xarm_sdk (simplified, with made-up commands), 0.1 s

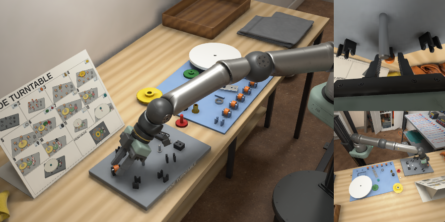R 913 -93 45, 63 -7 -77, 11 99 0, 36. Base. Camera 1254 827 1003, -39 -69 -61, -87 50 -1
arm.set_servo_cartesian([912.9, -92.9, 44.8, -179.7, 39.7, 173.9])
arm.set_gripper_position(279)
base.move(0.0, 0.0, 0.0)

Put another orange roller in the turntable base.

arm.set_servo_cartesian([912.5, -92.6, 51.3, -179.7, 39.7, 173.9])
base.move(-0.1, 0.0, 0.0)
